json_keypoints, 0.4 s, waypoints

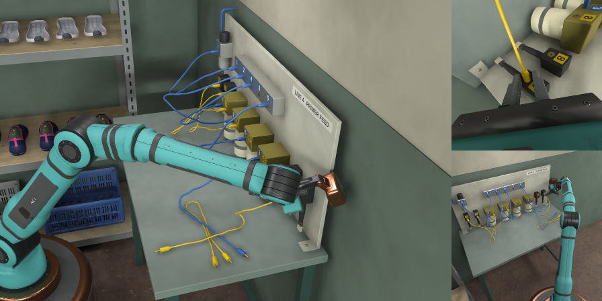R 857 -473 155, 51 54 -67, 5 76 65, 22. Camera 277 -1408 983, 31 79 -53, 93 -35 2
{"arm": {"points": [796.0, -537.6, 236.0, 856.5, -489.4, 141.8, 858.5, -457.2, 169.1]}}

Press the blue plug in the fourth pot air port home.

{"arm": {"points": [781.5, -542.3, 248.6, 842.8, -494.2, 154.9, 844.8, -462.1, 182.3]}}
